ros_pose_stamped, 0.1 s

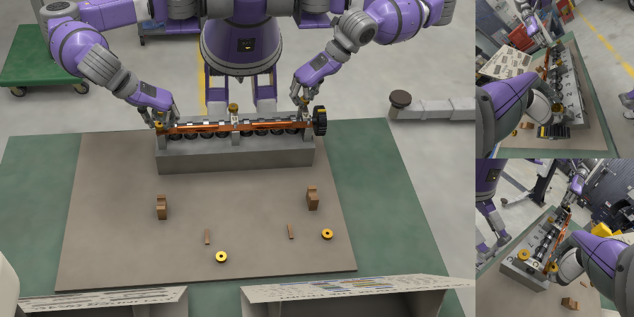R 422 -248 170, 0 0 -100, -2 100 0, 18, tips 15 28 124, 24 62 125, 6 61 125, -10 42 56. L 353 124 167, 0 -1 -100, -34 94 -1, 18, tips 15 -30 124, 24 -63 126, 6 -63 125, -10 -43 56. Base. Camera 1261 -134 1001, -65 6 -76, 8 100 1
right_pose: {position: {x: 0.4220, y: -0.2477, z: 0.1695}, orientation: {x: 0.008, y: -1.000, z: 0.002, w: 0.002}}
right_gripper: {position: 0.0182}
right_thumb: {thumb_x: 0.0146, thumb_y: 0.0283, thumb_z: 0.1241}
right_index: {index_x: 0.0238, index_y: 0.0618, index_z: 0.1252}
right_middle: {middle_x: 0.0057, middle_y: 0.0612, middle_z: 0.1248}
right_ring: {ring_x: -0.0099, ring_y: 0.0424, ring_z: 0.0561}
left_pose: {position: {x: 0.3535, y: 0.1237, z: 0.1666}, orientation: {x: 0.174, y: -0.985, z: 0.003, w: 0.001}}
left_gripper: {position: 0.0180}
left_thumb: {thumb_x: 0.0154, thumb_y: -0.0300, thumb_z: 0.1239}
left_index: {index_x: 0.0238, index_y: -0.0630, index_z: 0.1256}
left_middle: {middle_x: 0.0063, middle_y: -0.0629, middle_z: 0.1252}
left_ring: {ring_x: -0.0101, ring_y: -0.0430, ring_z: 0.0559}
base: {forward: 0.0000, left: 0.0000, turn_left: 0.000}

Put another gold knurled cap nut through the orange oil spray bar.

right_pose: {position: {x: 0.4220, y: -0.2477, z: 0.1654}, orientation: {x: 0.007, y: -1.000, z: 0.002, w: 0.001}}
right_gripper: {position: 0.0037}
right_thumb: {thumb_x: 0.0157, thumb_y: 0.0399, thumb_z: 0.1208}
right_index: {index_x: 0.0228, index_y: 0.0560, index_z: 0.1236}
right_middle: {middle_x: 0.0063, middle_y: 0.0566, middle_z: 0.1236}
right_ring: {ring_x: -0.0099, ring_y: 0.0424, ring_z: 0.0560}
left_pose: {position: {x: 0.3535, y: 0.1236, z: 0.1631}, orientation: {x: 0.174, y: -0.985, z: 0.003, w: 0.001}}
left_gripper: {position: 0.0032}
left_thumb: {thumb_x: 0.0156, thumb_y: -0.0408, thumb_z: 0.1211}
left_index: {index_x: 0.0228, index_y: -0.0574, index_z: 0.1241}
left_middle: {middle_x: 0.0061, middle_y: -0.0570, middle_z: 0.1230}
left_ring: {ring_x: -0.0101, ring_y: -0.0423, ring_z: 0.0564}
